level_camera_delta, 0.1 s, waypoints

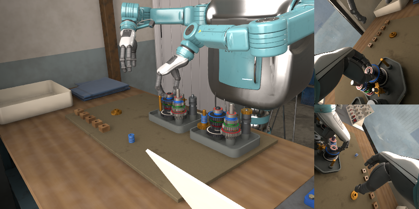R -114 213 1034, -1 100 0, -21 0 -98, 71, tips 15 3 124, 24 89 126, 6 90 126. L 22 300 938, -1 100 0, 94 1 35, 20, tips 14 -26 124, 24 -59 125, 6 -61 124. Base. Camera 1227, -2 34 94, 100 6 0

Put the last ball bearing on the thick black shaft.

R500500499500500500501t500500500i500500500m500500500 L502504499500500499485t503468489i498513495m500514494 B500500500
